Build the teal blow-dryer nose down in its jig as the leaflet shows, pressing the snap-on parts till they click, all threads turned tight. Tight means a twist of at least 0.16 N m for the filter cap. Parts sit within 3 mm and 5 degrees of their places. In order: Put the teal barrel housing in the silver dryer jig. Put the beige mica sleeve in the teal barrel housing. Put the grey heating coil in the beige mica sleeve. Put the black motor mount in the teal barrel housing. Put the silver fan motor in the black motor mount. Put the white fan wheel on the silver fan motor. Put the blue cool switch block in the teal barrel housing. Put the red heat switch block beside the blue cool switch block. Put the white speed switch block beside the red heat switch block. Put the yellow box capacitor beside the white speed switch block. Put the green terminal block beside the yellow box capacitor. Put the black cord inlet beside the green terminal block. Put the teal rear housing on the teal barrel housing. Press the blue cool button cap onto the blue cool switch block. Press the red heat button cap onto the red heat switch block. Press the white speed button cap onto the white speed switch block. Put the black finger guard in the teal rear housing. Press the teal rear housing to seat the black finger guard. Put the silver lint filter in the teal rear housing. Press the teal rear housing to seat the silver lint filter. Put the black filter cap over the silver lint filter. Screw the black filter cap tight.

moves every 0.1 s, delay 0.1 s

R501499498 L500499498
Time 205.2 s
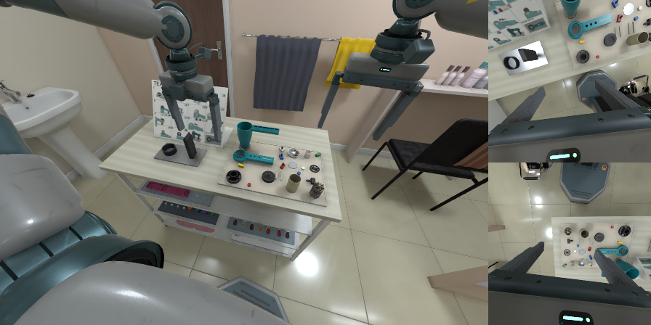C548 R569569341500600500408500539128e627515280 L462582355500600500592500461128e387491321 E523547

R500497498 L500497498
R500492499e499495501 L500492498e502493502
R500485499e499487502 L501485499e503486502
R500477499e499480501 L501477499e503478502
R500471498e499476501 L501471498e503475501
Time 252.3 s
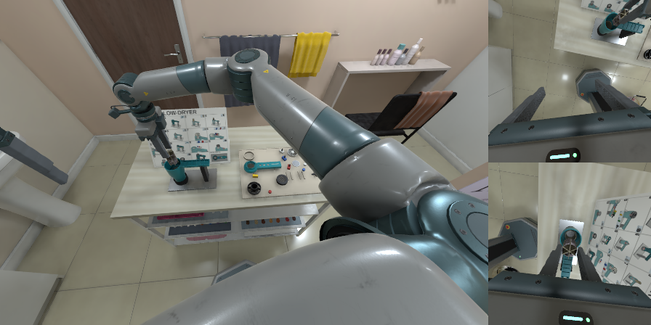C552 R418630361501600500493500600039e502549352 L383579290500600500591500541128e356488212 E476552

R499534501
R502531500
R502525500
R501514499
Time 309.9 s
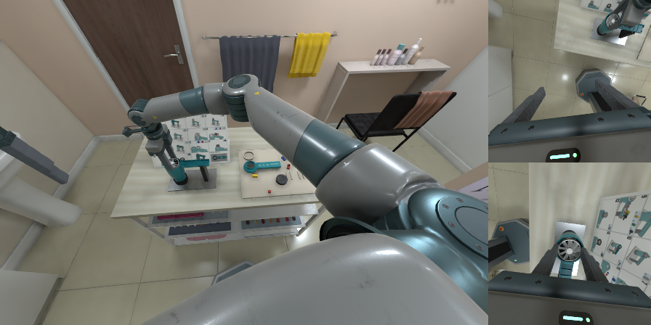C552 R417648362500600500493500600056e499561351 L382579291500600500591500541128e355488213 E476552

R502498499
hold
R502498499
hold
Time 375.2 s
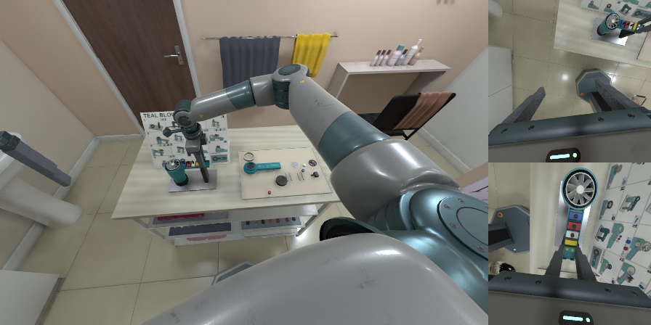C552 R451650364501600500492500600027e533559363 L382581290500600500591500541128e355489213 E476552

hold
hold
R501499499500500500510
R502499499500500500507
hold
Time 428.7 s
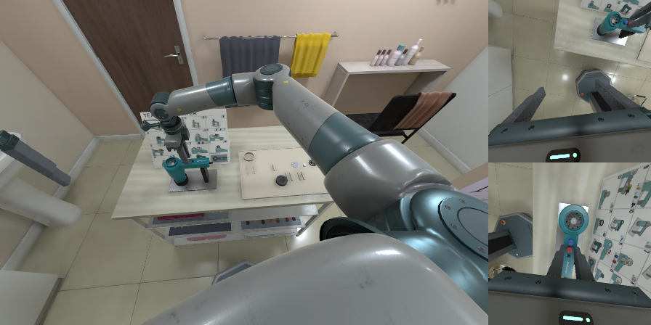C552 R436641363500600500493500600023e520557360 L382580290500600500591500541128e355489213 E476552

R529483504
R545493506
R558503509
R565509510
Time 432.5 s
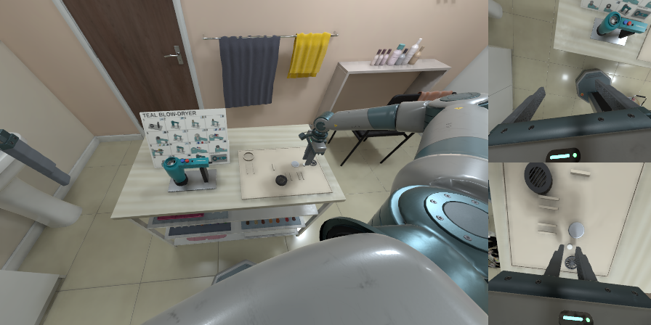C552 R583676387500600500493500600029e629562332 L382580290500600500591500541128e354489213 E476552

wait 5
R500502499500499500500
R500506499
R500512499
R500516499
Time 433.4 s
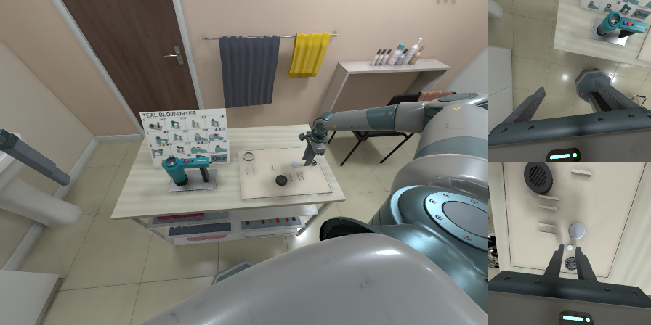C552 R583678387500600500492500600029e628563332 L382580290500600500591500541128e354489213 E476552

R500516499
R500513499
hold
R500502499
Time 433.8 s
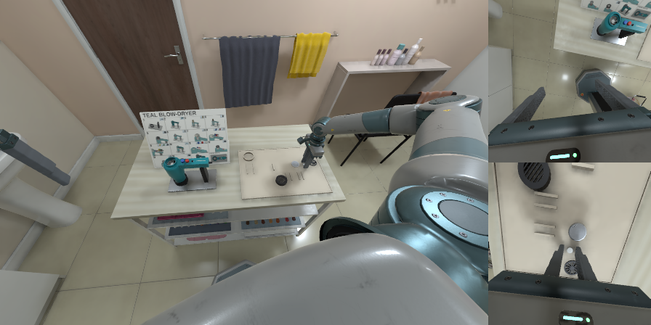C552 R583683387500600500492500600029e626565333 L382580290500600500591500541128e354489213 E476552

hold
hold
R500499498500500500471
hold
hold
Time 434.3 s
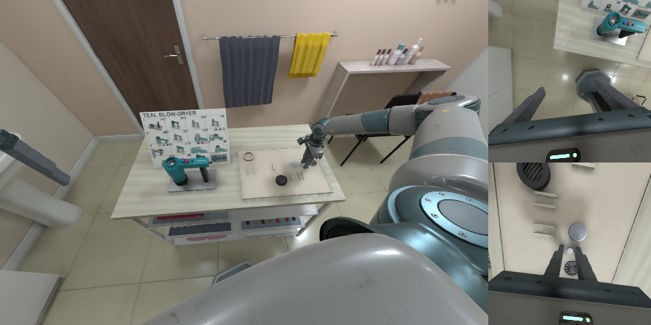C552 R583683387500600500492500600015e626565333 L382580290500600500591500541128e354489213 E476552

R500499499
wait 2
R499492499
R499484499
R496474499
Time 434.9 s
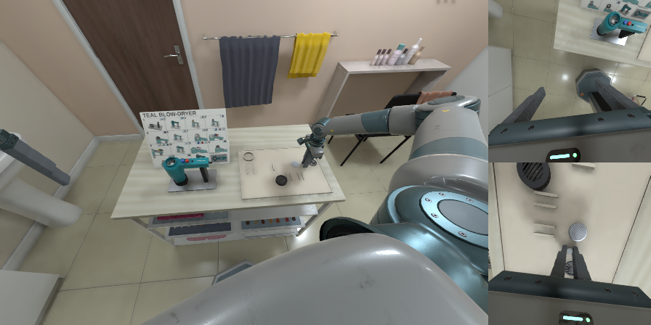C552 R583682387500600500492500600015e627564333 L382580290500600500591500541128e354489213 E476552

R490468497
R474467494
R457468492
R442473490e481495519
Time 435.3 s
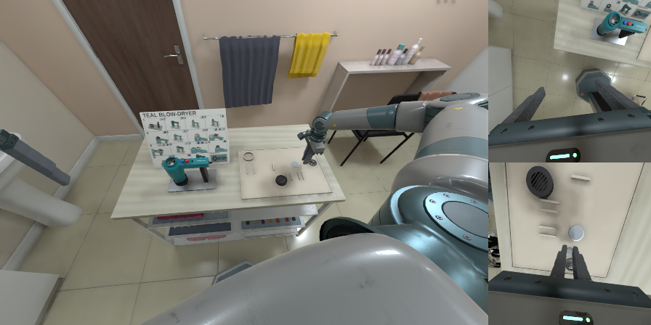C552 R578672386500600500492500600015e628561333 L382580290500600500591500541128e354489213 E476552

R435476489e475495524
R433480487e470497527
R433481487e467497528
R433481487
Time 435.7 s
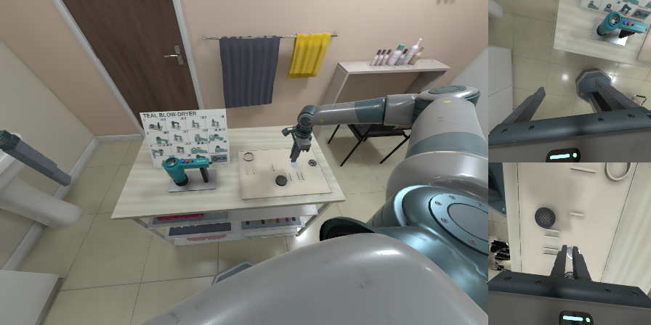C552 R557665382500600500492500600015e619560341 L382581290500600500591500541128e354489213 E476552

R432480488
R432480487
R432480487
R432481488e451498527
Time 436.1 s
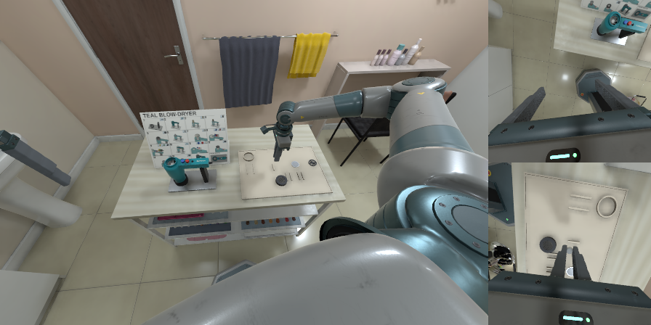C552 R533659378500600500492500600015e605560350 L382580290500600500591500541128e354489213 E476552

R433481488e448495526
R433481488
R433480487
R433480488
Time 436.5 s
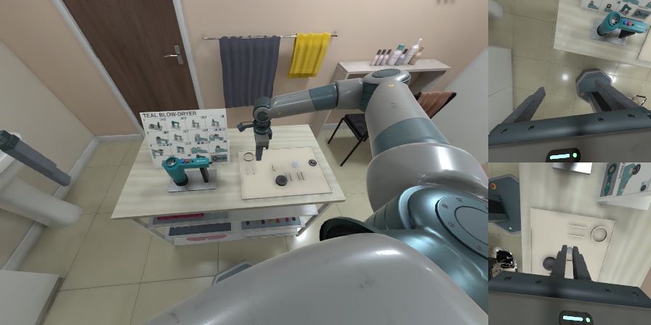C552 R510652375500600500492500600015e587558359 L382580290500600500591500541128e355489213 E476552

R433480488
R433481487e437493514
R433481487
R433481488501500501500
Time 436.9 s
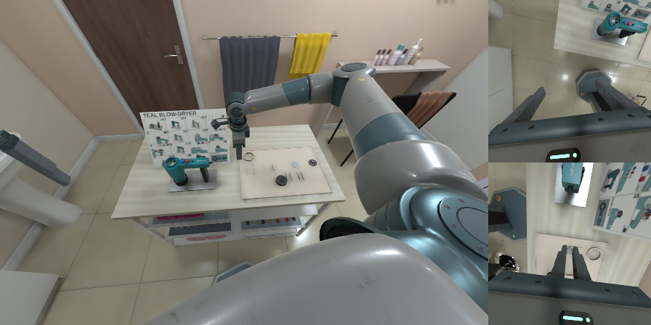C552 R487646371500600500492500600015e566556364 L382580290500600500591500541128e355489213 E476552

R433480488
R434481488
R434481488
R436483489
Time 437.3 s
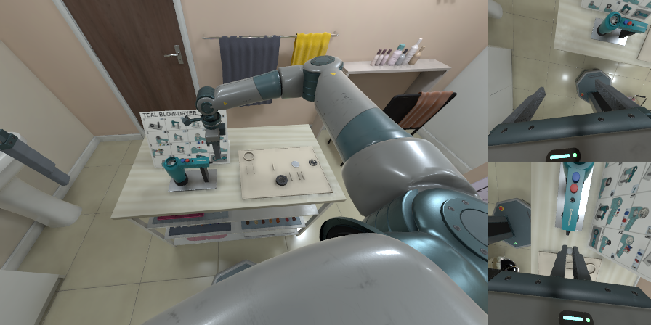C552 R464639367500600500492500600015e545554365 L382580290500600500591500541128e355489212 E476552

R441487489
R451495491
R464504493
R480512495
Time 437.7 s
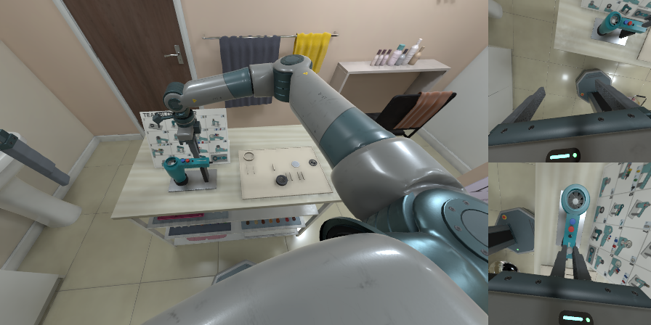C552 R444636364500600500492500600015e527554362 L382580290500600500591500541128e356489213 E476552

R492515498
R499511499
hold
hold
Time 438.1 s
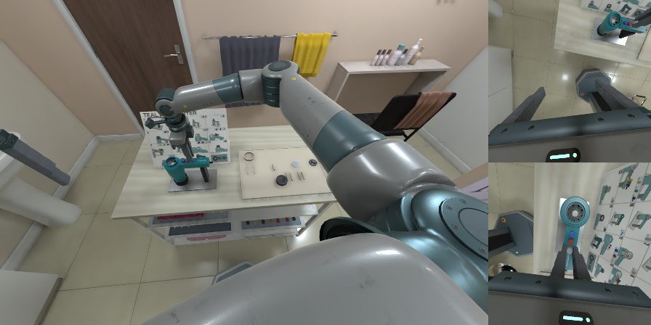C552 R440640363500600500492500600015e524557361 L382580290500600500591500541128e355489212 E476552

hold
hold
hold
R503500500
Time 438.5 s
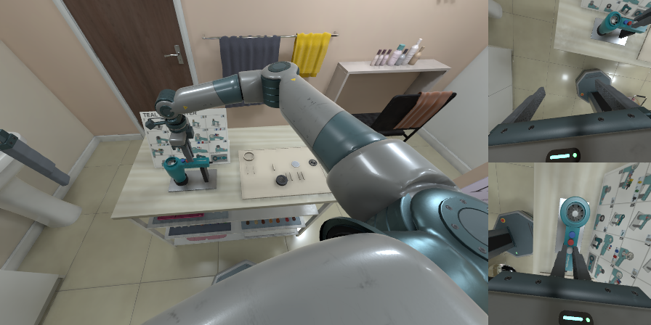C552 R440640363500600500492500600015e524557361 L382580290500600500591500541128e355489213 E476552

hold
hold
hold
hold
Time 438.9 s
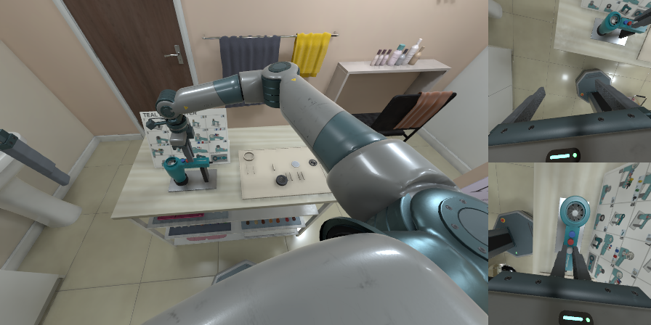C552 R440641363500600500492500600015e525557361 L382580290500600500591500541128e355489212 E476552

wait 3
R502500500
R502502500
R503504500
R502506499
R502506499
R502506499
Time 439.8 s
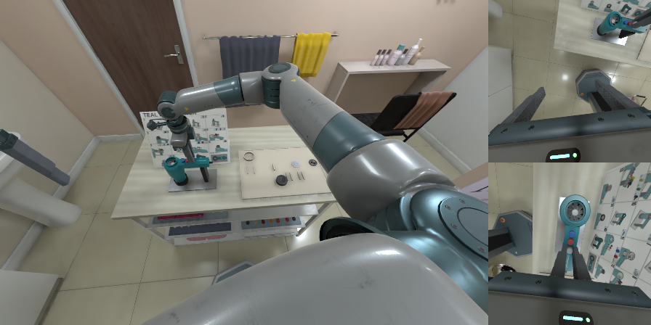C552 R441642363500600500492500600015e525558361 L382580290500600500591500541128e355489212 E476552

R502505499
hold
hold
R501504500
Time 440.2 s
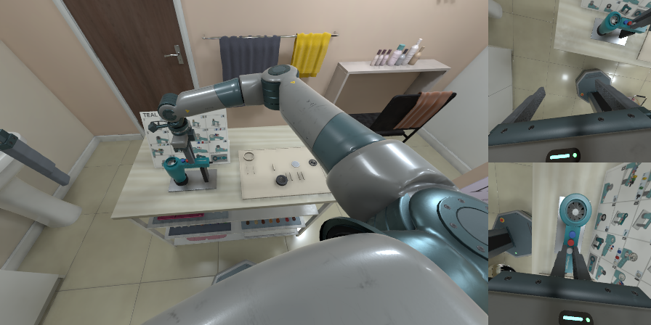C552 R441644363500600500492500600015e525559361 L382580290500600500591500541128e355489213 E476552

R501507500
hold
hold
R502504499
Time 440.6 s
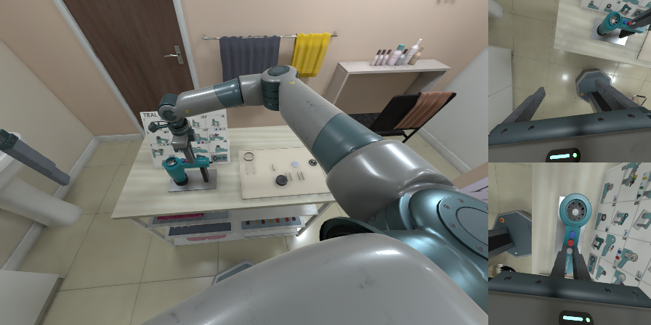C552 R440644364500600500492500600015e524559362 L382580290500600500591500541128e355489213 E476552

R502502499
R502500499
R501499499
R501498499
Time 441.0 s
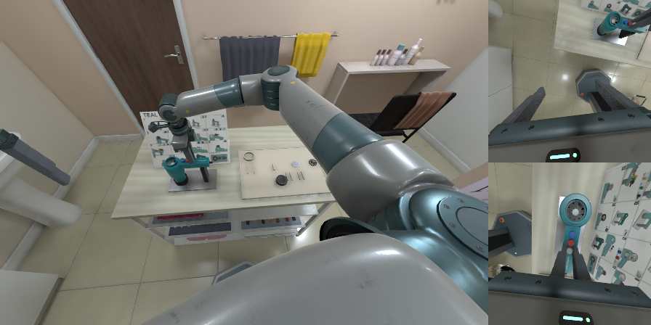C552 R441644363500600500492500600015e525559361 L382580290500600500591500541128e355489213 E476552

R501498499500500500500
hold
hold
R502499500500500500510
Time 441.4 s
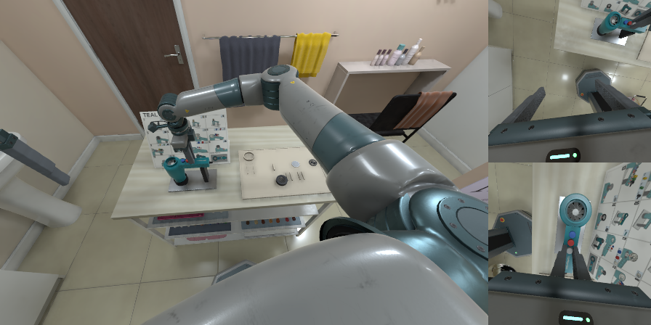C552 R441644363500600500492500600015e524559361 L382580290500600500591500541128e355489212 E476552

R502499500500500500508
hold
hold
R501499499
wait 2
R501493499e499494500
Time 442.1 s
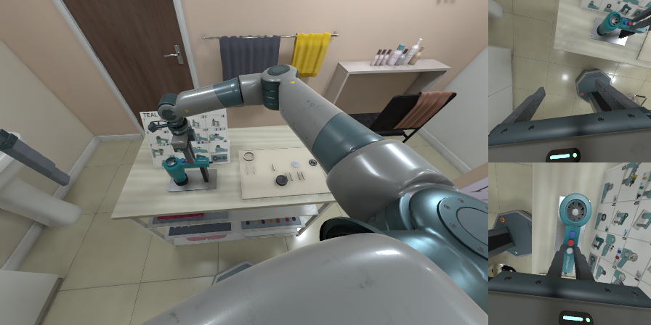C552 R441644363500600500492500600023e524559361 L382580290500600500591500541128e355489212 E476552

R502486499 Le499499504
R505479500
R511477502500500500532
R526485504
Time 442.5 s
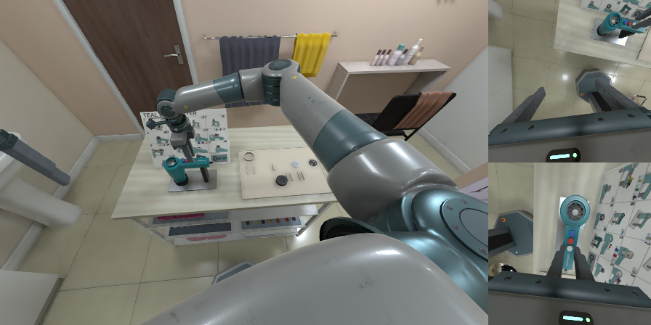C552 R442639363500600500492500600037e526554362 L382580290500600500591500541128e355489213 E476552

R541493507
R555504509
R562511510
R566516511
